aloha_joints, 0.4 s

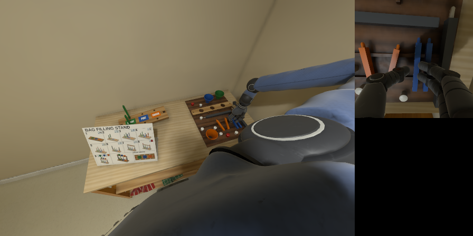R joints 46 97 -87 108 -51 -9 -155, 369 -761 49, -1 -4 -100, -28 -96 4, 18, tips 0 -21 177, 15 20 178, -15 19 178. Torso joints 920. Base. Head -31 53. Camera 116 -50 867, 51 -31 -80, -52 -85 0
[0.810, 1.689, -1.512, 1.876, -0.892, -0.158, -2.705, 0.12, 0.000, -0.021, 0.177, 0.015, 0.020, 0.178, -0.015, 0.019, 0.178, 0.920, 0.000, 0.000, 0.000, -0.548, 0.923]

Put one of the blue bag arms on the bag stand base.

[0.810, 1.680, -1.506, 1.886, -0.908, -0.162, -2.689, 0.12, 0.000, -0.021, 0.177, 0.015, 0.020, 0.178, -0.015, 0.020, 0.178, 0.920, 0.000, 0.000, 0.000, -0.549, 0.923]
